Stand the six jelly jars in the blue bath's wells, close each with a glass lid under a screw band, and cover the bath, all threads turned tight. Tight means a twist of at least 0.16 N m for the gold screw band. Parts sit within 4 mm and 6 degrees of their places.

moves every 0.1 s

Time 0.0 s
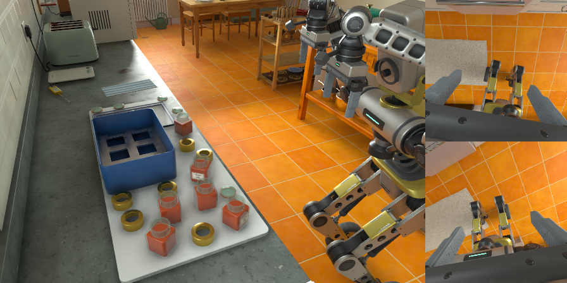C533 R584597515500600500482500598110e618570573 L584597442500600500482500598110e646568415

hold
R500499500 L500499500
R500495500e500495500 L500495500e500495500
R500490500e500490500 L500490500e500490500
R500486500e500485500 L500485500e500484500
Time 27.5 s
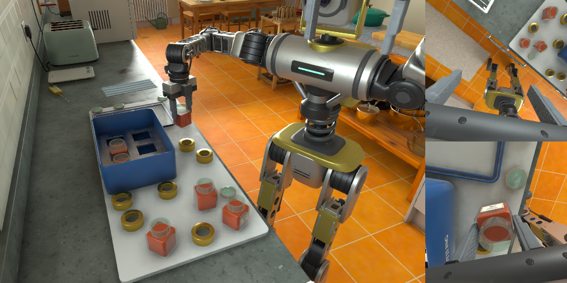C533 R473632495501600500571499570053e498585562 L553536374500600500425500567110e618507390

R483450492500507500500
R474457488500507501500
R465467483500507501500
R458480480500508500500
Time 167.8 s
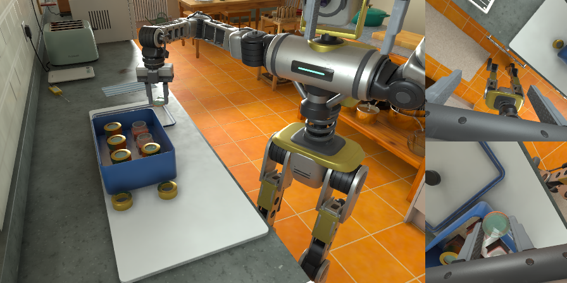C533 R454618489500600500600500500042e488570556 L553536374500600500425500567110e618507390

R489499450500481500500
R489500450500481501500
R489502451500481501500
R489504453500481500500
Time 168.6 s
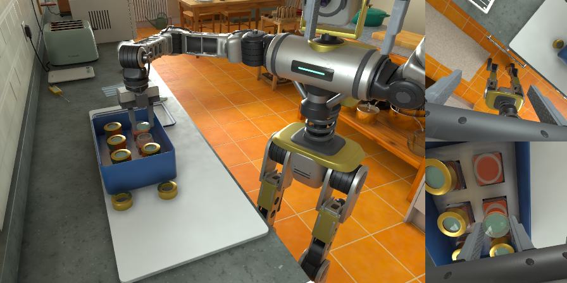C533 R447622458501600500589500546042e466576527 L553536374500600500425500567110e618507390

hold
hold
hold
R500509500
R500517500500500501500
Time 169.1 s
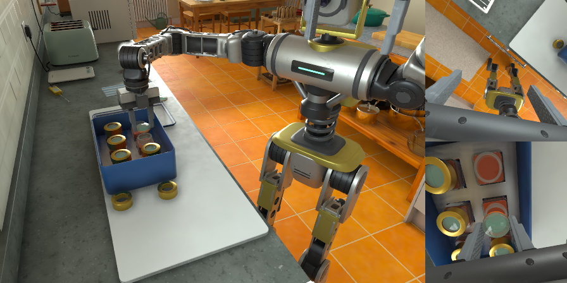C533 R448623458500600500589500546042e466577527 L553536374500600500425500567110e618507390

R500517500
R500512500
R500508500
R500506500
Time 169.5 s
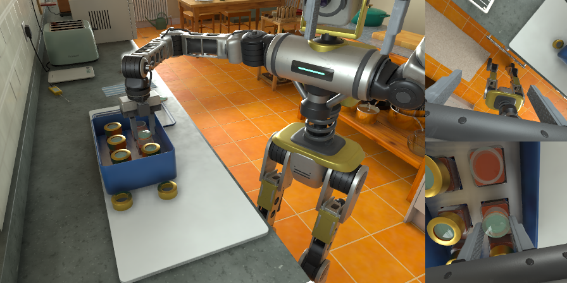C533 R448629458500600500589500546042e466578528 L553536374500600500425500567110e618507390

hold
R500501500
hold
hold
R500501500500500500521
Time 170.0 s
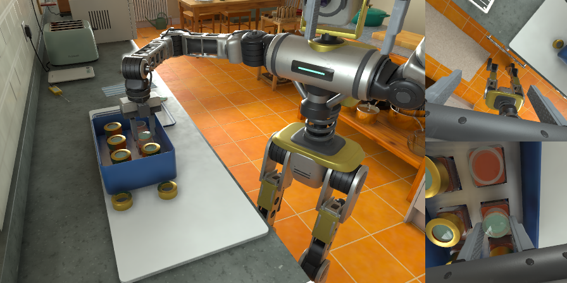C533 R448630458500600500589500546042e466578528 L553536374500600500425500567110e618507390

hold
hold
hold
R501495497
R504487492
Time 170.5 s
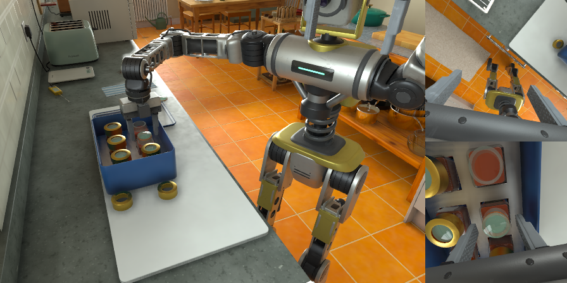C533 R448630458500600500589500546063e466578528 L553536374500600500425500567110e618507390

R509482481
R516481468500501500500
R521483458500502500500
R522486455500502500500
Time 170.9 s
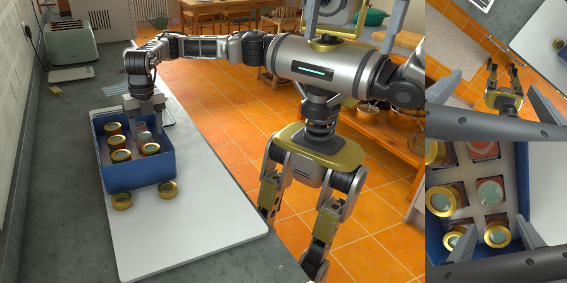C533 R454622446500600500589500545063e462578517 L553536374500600500425500567110e618507390

R522489455500502500500
R523494454500502500500
R522504455500502500500
R521516458500502500500
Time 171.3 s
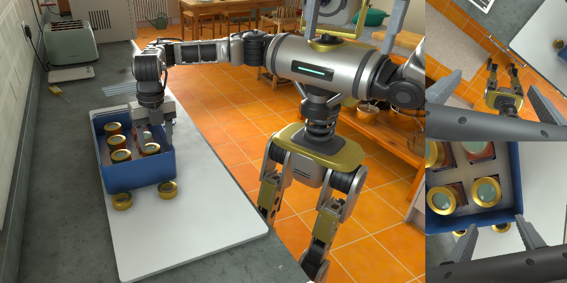C533 R463620426500600500591500542063e460579497 L553536374500600500425500567110e618507390

R517528467500503500500e502507470
R511537477e503512481
R505537487499502500500
R503531494
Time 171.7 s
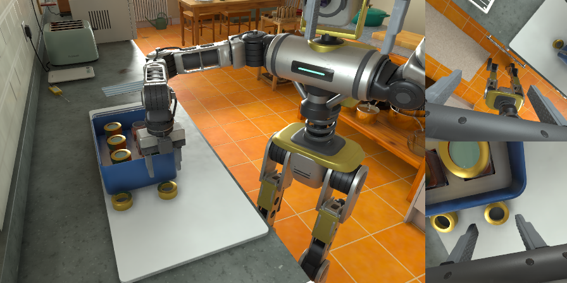C533 R469633416500600500592500539063e461584487 L553536374500600500425500567110e618507390

R501520498500501500500
R501509500
hold
hold
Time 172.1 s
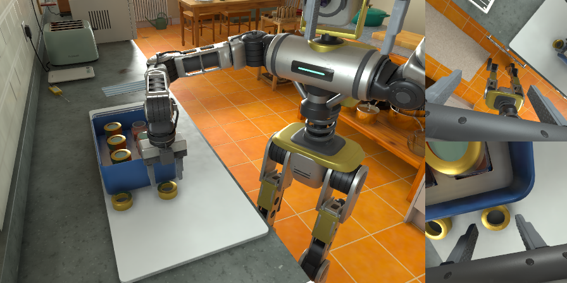C533 R469639415500600500592500538063e462586487 L553536374500600500425500567110e618507390

R499499500
R499505500
R500516500
R500523500
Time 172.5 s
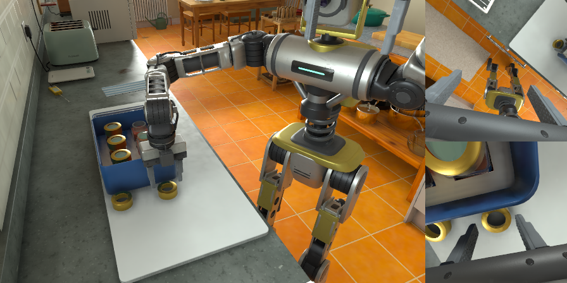C533 R469642415500600500592500538063e462587487 L553536374500600500425500567110e618507390

R500520500499500500500
R500513500
R500508500
R500504500
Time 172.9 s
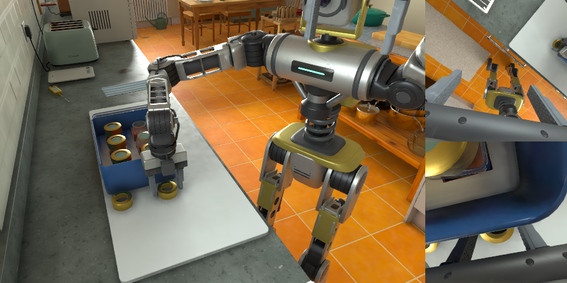C533 R469648415500600500592500538063e462590487 L553536374500600500425500567110e618507390

R500502500
hold
hold
hold
R500499500500500500460
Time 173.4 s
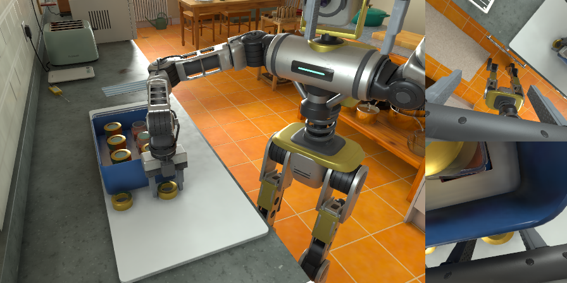C533 R469649415500600500592500538063e462590487 L553536374500600500425500567110e618507390

R500499500500500500460
R500500500500500500460
R500500500500500500490
R500494500500500500490
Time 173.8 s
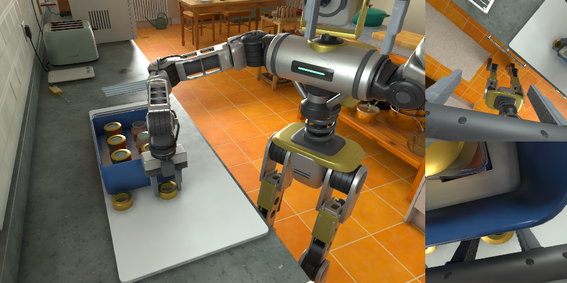C533 R469648415500600500592500538053e462590487 L553536374500600500425500567110e618507390

R500483500500500500490
R500469500500497500500
R500455500500492500500
R499447503500487500500
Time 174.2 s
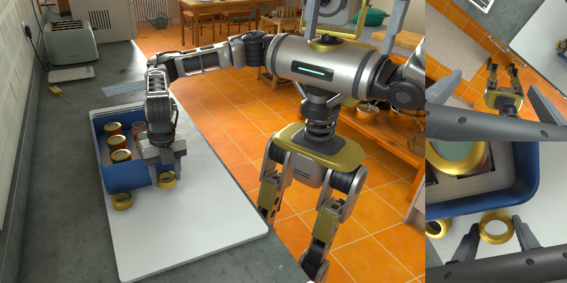C533 R469636415500600499590501543053e461585487 L553536374500600500425500567110e618507390

R496446507501484500500
R492451516501483500500
R487457526500482499500
R482470537500482499500
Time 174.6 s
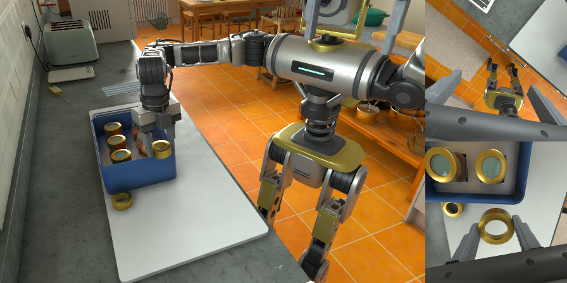C533 R466615422500600499577500564053e460577492 L553536374500600500425500567110e618507390

R478486544501483500500
R476499548501483500500
R476508548501483500500
R477512547500482500500
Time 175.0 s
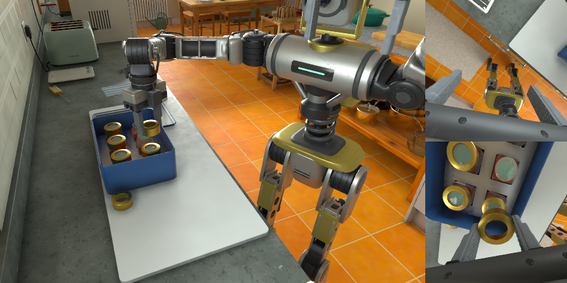C533 R456613441500600500559500581052e461576511 L553536374500600500425500567110e618507390

R478514544500482500500
R481515537500484500500
R487515526501487500500
R493512515501491500500
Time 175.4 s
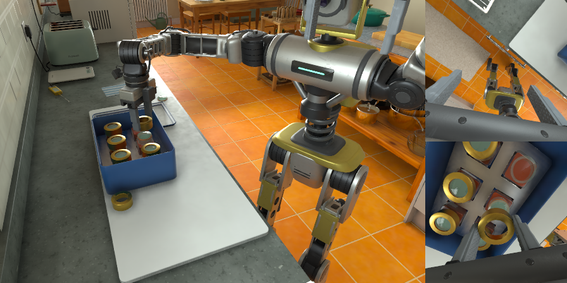C533 R448619457500600500538500592052e465577526 L553536374500600500425500567110e618507390

R497506506
hold
hold
hold
R500511499
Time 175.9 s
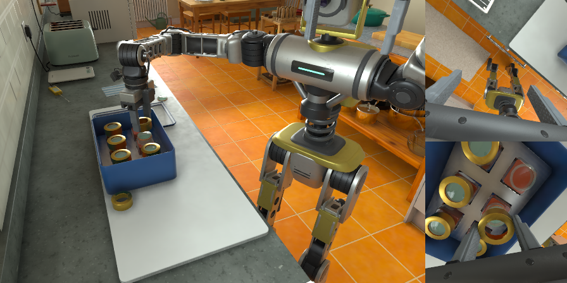C533 R447621458500600500535499594052e466577527 L553536374500600500425500567110e618507390

R500520499499500500500
R500520500
R500514501
R501510500
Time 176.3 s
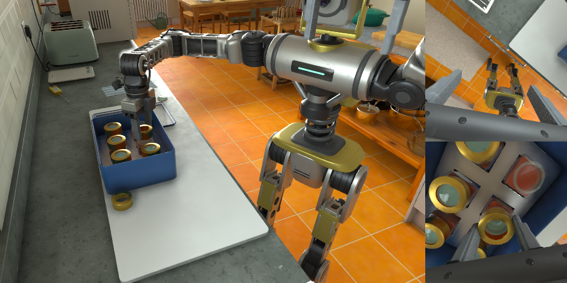C533 R447628458500600500535500594052e466578528 L553536374500600500425500567110e618507390

R500507500
hold
R500501500
hold
hold
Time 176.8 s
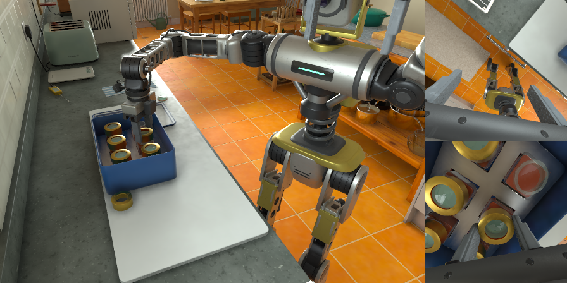C533 R447630458500600500535500594052e466579528 L553536374500600500425500567110e618507390

R500502500
R500504500500503500500
R500503500500521500500
R500503500500541500500e500497501
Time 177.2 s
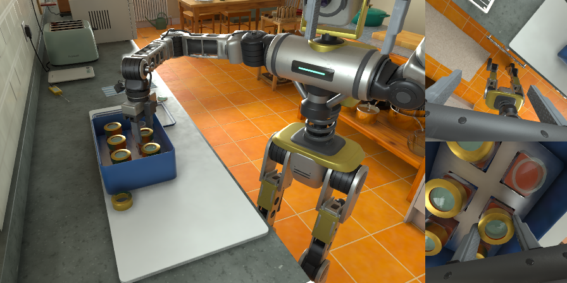C533 R447630458500600500539500592052e466579528 L553536374500600500425500567110e618507390

R500503500500552500500
R500503500500554500500
R500503500500554500500
R500503500500554500500
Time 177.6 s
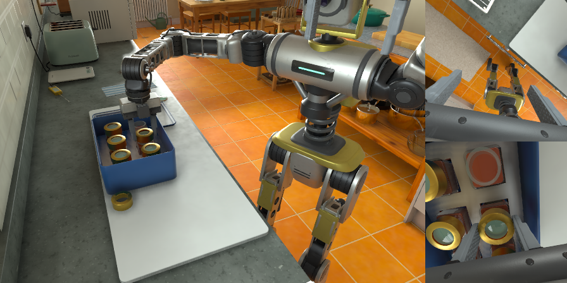C533 R447630458500600500594500533052e466578528 L553536374500600500425500567110e618507390

R500503500500554500500
R500503500500554500500
R500503500500554500500
R500503500500554500500
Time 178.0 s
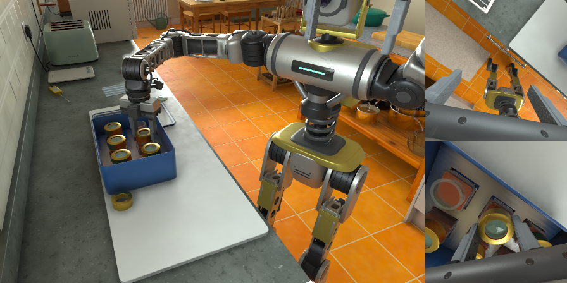C533 R448631458500600500590500457052e466579528 L553536374500600500425500567110e618507390

R500503500500554500500
R500503500500554500500
R500503500500554500500e499498498
R500503499500554500500
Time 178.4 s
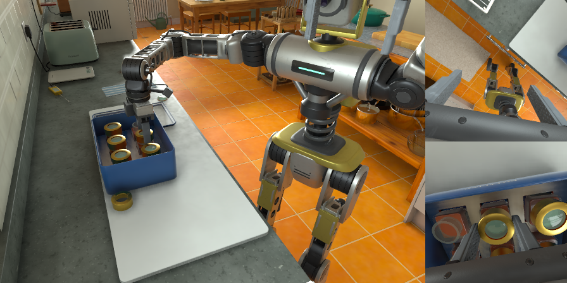C533 R448631458500600500544500410052e466579528 L553536374500600500425500567110e618507390

R500503499500555500500
R500503499500555500500
R500503499500554500500
R500503499500554500500
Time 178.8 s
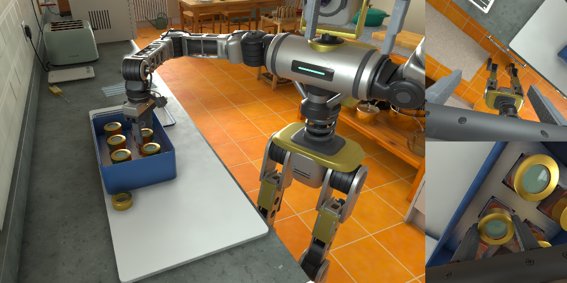C533 R448631458500600500458500409052e466579528 L553536374500600500425500567110e618507390

R500503499500554500500
R500503500500554500500
R500503500500554500500e500498501
R500503500500550500500
